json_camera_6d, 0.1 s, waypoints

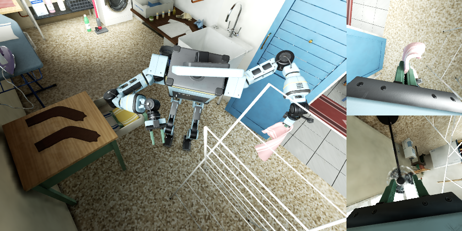R -80 143 925, 18 97 -14, 96 -14 22, 44. L 754 63 1132, 23 49 84, -70 68 -21, 4. Base. Camera 1806, 10 -58 -81
{"right": {"position": [-0.080, 0.143, 0.925], "rotation": [-0.197, 0.177, 0.964, 0.964, -0.143, 0.223], "gripper": 0.044}, "left": {"position": [0.754, 0.063, 1.132], "rotation": [0.674, 0.545, -0.499, -0.703, 0.681, -0.206], "gripper": 0.004}, "base": [0.000, 0.000, 0.000]}

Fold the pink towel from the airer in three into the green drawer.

{"right": {"position": [-0.080, 0.143, 0.926], "rotation": [-0.197, 0.177, 0.964, 0.964, -0.143, 0.223], "gripper": 0.044}, "left": {"position": [0.725, 0.068, 1.124], "rotation": [0.780, 0.523, -0.345, -0.626, 0.641, -0.445], "gripper": 0.003}, "base": [0.000, 0.000, 0.000]}
